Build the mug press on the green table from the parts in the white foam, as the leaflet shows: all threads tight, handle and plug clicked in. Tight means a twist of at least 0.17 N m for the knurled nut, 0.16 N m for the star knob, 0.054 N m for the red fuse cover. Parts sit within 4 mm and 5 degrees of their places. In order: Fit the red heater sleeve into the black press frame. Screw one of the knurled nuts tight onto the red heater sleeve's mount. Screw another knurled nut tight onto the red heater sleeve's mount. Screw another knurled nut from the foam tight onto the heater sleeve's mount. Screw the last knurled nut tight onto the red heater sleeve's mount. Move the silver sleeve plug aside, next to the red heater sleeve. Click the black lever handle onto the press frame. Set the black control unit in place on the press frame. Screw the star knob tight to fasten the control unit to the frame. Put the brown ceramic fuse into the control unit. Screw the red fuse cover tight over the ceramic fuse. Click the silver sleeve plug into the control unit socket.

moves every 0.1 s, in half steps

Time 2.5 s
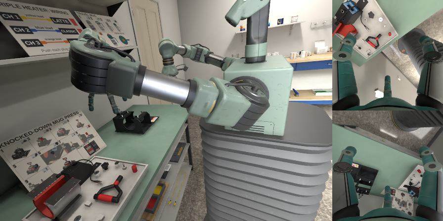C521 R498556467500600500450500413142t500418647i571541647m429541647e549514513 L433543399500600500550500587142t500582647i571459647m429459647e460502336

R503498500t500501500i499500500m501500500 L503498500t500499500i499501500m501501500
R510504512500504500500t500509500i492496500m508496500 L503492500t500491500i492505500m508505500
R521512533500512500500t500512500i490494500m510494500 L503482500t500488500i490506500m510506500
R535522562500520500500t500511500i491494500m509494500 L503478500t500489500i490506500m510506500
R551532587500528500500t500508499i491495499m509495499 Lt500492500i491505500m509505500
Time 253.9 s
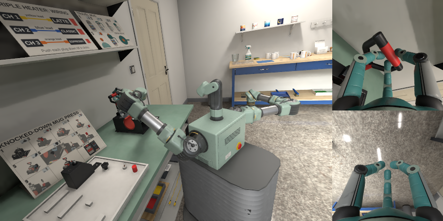C521 R652668543500600500442500581014t500485647i513508646m487507646e681614480 L392566528410506544495400503021t500526647i512492643m487492644e442553432

L500474497
L500464497
L500466497
L500484497e507494501
L500508497i499514496e503498503
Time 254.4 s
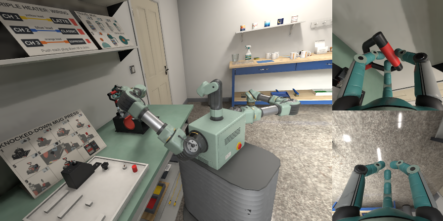C521 R652668543500600500442500581014t500485647i513508646m487507646e681614480 L392561528410506544495400503021t500526647i512492644m487492644e443552432

L500526497
L500534497
L498532496
L498526496
L498524496
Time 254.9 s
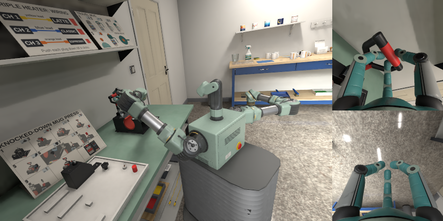C521 R652668543500600500442500581014t500485647i513508646m487507646e681614480 L392568528410506544495400503021t500526647i512492643m487492644e442553432

L500524497
L498526496
L497530497t500474488m501512497e499506507
L497528497t500472487i499513496m502512496e500504506
L497526497t500469485i498512496m503511496e500502506
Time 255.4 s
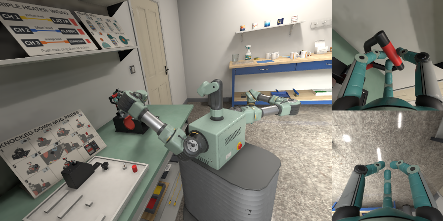C521 R652668543500600500442500581014t500485647i513508646m487507646e681614480 L392569528410504544497400501021t500530648i512496643m487496643e442554433

hold
hold
Lt500470488i484506489m517506489
hold
hold
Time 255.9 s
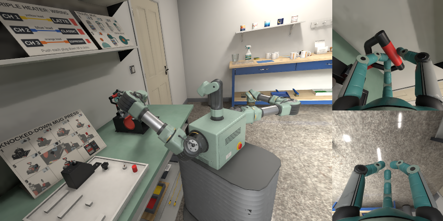C521 R652668543500600500442500581014t500485647i513508646m487507646e681614480 L392570528410503544497400501014t500531648i506496640m493496640e442554433

L497514497t500471488i491506494m509505494
L497506497t500472489i492505495m508505495
L497498497i493505495m507505495
L496490496t500474489
L494484497t500476491i494507495m505505496
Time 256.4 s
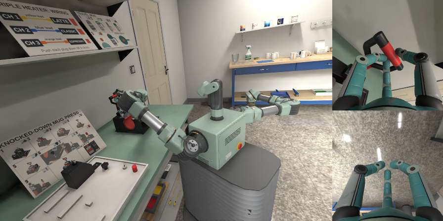C521 R652668543500600500442500581014t500485647i513508646m487507646e681614480 L393569528410505544495400502015t500527647i506492641m494492641e443553432

L494480497t500479492i496507496m504506497
L497482497t500482493i498508497m503507497
Lt500486495i499510498m501508498
Lt500488495i501510498m500507498
Lt500489496i502509499m498507499
Lt500490497i503508500m498506500
Lt500491496m498505500
L497492497t500496498i501503500m499503500
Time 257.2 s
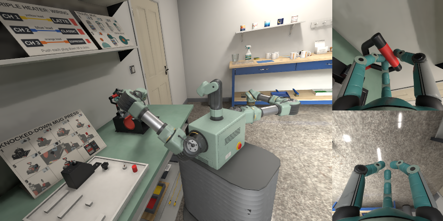C521 R652668543500600500442500581014t500485647i513508646m487507646e681614480 L392568528410506544494400503017t500523647i506488641m493488642e443552432

L497498497t500500499i500501500m500501500
L497502497t500502500i501500500m499500500
Lt500503500i503499500m497499500
Lt500504500i504498500m496498500
Lt500507500i512496503m490496502
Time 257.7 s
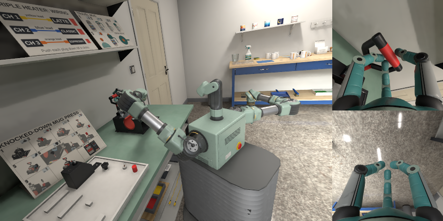C521 R652668543500600500442500581014t500485647i513508646m487507646e681614480 L392568528410506544495400503024t500528647i509487641m490487641e443553432

L508498491t500507500i516496504m486496504
L526494483t500504500i515497504m486497504
L545492474i511499503m489499503
L558490469m493500502
L561492469i504500501
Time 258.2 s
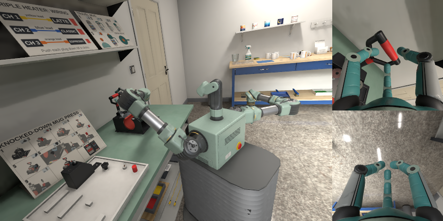C521 R652668543500600500442500581014t500485647i513508646m487507646e681614480 L399567524410505544495400502047t500533647i526484646m474484646e445550430

L558492469e529468483
L544494475m499500500
L526494483
hold
hold
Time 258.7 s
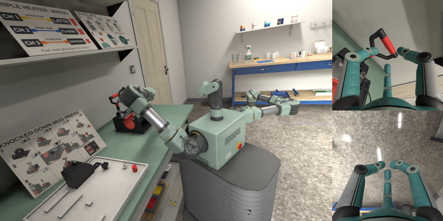C521 R652668543500600500442500581014t500485647i513508646m487507646e681614480 L406567521410506544495400503048t500533647i528484646m473484646e449545427

Lm499500500
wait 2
R500494497 L500494497
R500486497e499488501 L500486497e500488503
R500474497e500476503 L500476497e500478503
R500462497e500464503 L500464497e500464503
R500454497e500456503 L501454496e499456501
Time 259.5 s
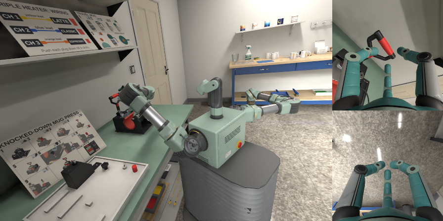C521 R652665543500600500442500581014t500485647i513508646m487507646e681611480 L406563521410506544495400503049t500533647i528484646m472484647e449542427

R499444499e500448503 L500444497e499450501
R500436500e500442503 L500436497e500446500
R500432500e500440503 L498434496e501444499
R501434499e500442503 L498436496e503444500
R500440497e500444503 L500440497e501446501
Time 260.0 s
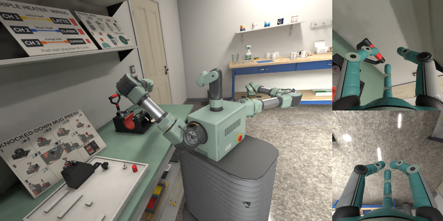C521 R652652543500600500442500581014t500485647i513508646m487507646e681599480 L406551520410506544495400503049t500533647i528484646m472484647e449531427

R500446497e499448501 L500446497e500448503
R500446497e499448501 L500446497e500448503
R500444497e500448503 L500446497e499448501
R500446497e499448501 L500446497e499448501
R500444497e500446503 L501444496e499448501
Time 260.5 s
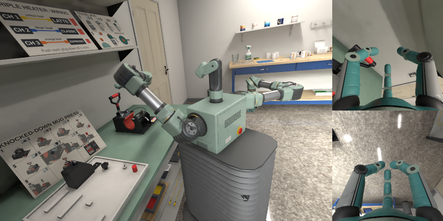C521 R652641543500600500442500581014t500485647i513508646m487507646e681588480 L406539521410506544495400503049t500533647i528484646m472484647e449519427

R500446497e500448503 L501446496e499448501
R500442497e500446503 L500444497e500448503
R500444497e500448503 L498444496e500448503
R500446497e500448503 L498446496e500448503
R500446497e500448503 L498444496e500448503
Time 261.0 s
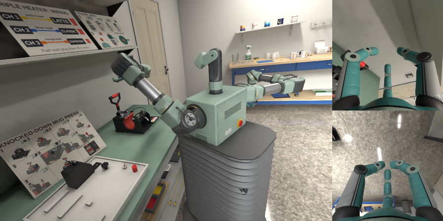C521 R652630543500600500442500581014t500485647i513508646m487507646e681577480 L406529521410506544495400503049t500533647i528484646m472484647e449508427

R500446497e500448503 L500446497e500448503
R500444497e500446503 L500444497e500448503
R500446497e500448503 L501448496e500448503
R499446499e500448503 L501448496e500448503
R499446499e500448503 L500448497e500448503
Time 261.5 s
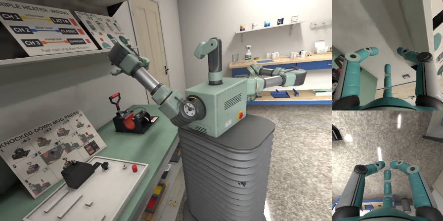C521 R652618543500600500442500581014t500485647i513508646m487507646e681565480 L407517521410506544495400503049t500533647i528484646m472484647e449497427

R499446499e500448503 L500446497e500448503
R500444497e500448503 L500444497e500448503
R500444497e500448503 L498444496e499448501
R500442497e500446503 L498442496e499448501
R500444497e500446503 L498444496e499448501
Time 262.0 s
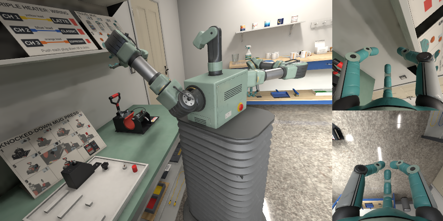C521 R652607543500600500442500581014t500485647i513508646m487507646e681554480 L406506521410506544495400503049t500533647i528484646m472484647e449486427

R500446497e500446503 L501446496e500448503
R500448497e500448503 L501448496e500448503
R500452497e500452503 L501454496e499450504
R500460497e499458501 L500462497e497454506
R500470497e499470501 L498472496e497468506
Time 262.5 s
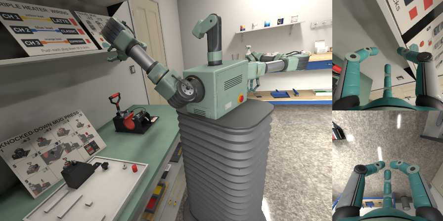C521 R652597543500600500442500581014t500485647i513508646m487507646e681544480 L407496521410506544495400503049t500533647i528484646m472484647e449475427

Le499482504
hold
R500494497
hold
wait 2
L495496482501492496500t500505499i505497500m495497500
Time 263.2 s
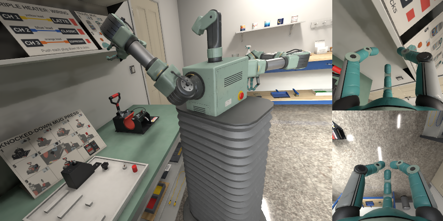C521 R652596543500600500442500581014t500485647i513508646m487507646e681542480 L406494520410506544495400503049t500533647i528484646m472484647e449473427

L490500464501480490500t500513499i513493500m488493500
L483520436499462483500t500521500i519489500m481489500
L475544412499446475500t500520500i519489500m482489500
L470562397499436469500m487492500
L467570391498432466500t500506500
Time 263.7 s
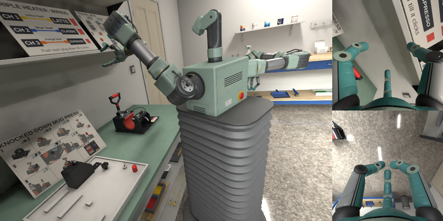C521 R652596543500600500442500581014t500485647i513508646m487507646e681542480 L401502505403520513479402499097t500557647i549472647m451472647e452471429

L466572388498432466500
L465574387498432466500
L465572387501432466500
L463572386506430467500
L462572387511432470500
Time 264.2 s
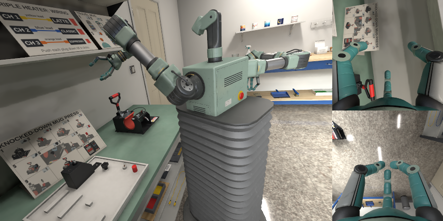C521 R652595543500600500442500581014t500485647i513508646m487507646e681542480 L394519480416543468460410482100t500558647i550471646m450471647e450473431

L462572387517432472500e447544484
L461572386522432476500e439548472
L460574383523430475500
L460572383523430475500
L460572383523432475500
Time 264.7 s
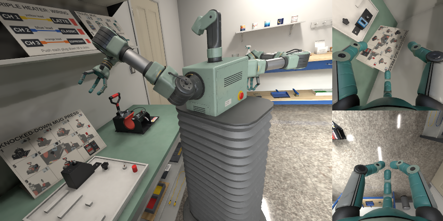C521 R652595543500600500442500581014t500485647i513508646m487507646e681542480 L387534458446562443461422452100t500558647i550471646m450471647e438482425

L462574384524432479500
L460574383526432483500
L462574381529432489500
L462574379531432496500
L462574379533432500500
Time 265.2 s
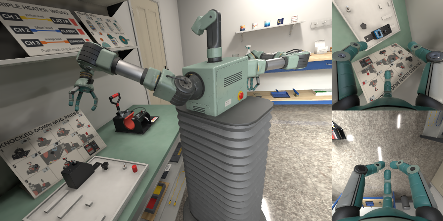C521 R652595543500600500442500581014t500485647i513508646m487507646e681542480 L379552432487580441488440421100t500558647i550471646m450471647e427495410

L462574379533432500500
L463572380533434500500e471584395
L465574381534434501500e477592395
L465574379531432504500e485592397
L465574379530432508500
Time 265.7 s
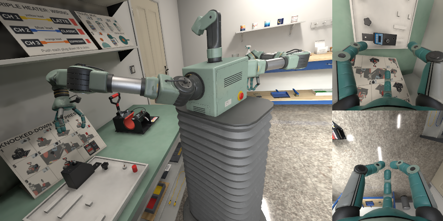C521 R652595543500600500442500581014t500485647i513508646m487507646e681542480 L372569407511592462531461413100t500558647i550471646m450471647e420513388

L467574378528432514500
L469574380525434520500
L469574380525432523500
L470572381524432524500
L470574381524432524500
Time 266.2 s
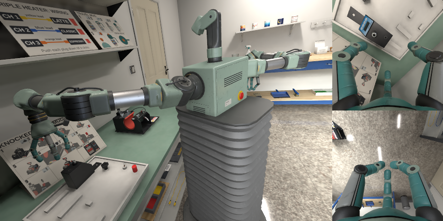C521 R652595543500600500442500581014t500485647i513508646m487507646e681541480 L365585383510599487574483435100t500558647i550471646m450471647e423529367

L470572384521434524500
L475562399518444522500
L481546420514456518500
L489526452509472511500
hold
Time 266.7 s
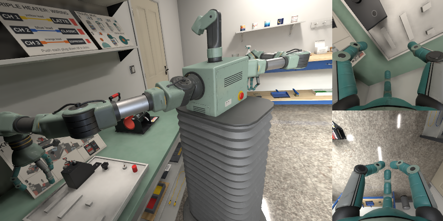C521 R652595543500600500442500581014t500485647i513508646m487507646e681541480 L359596366501600500593499463100t500558647i550471646m450471647e428538356

hold
L501498499
hold
hold
B502496500
B508486500
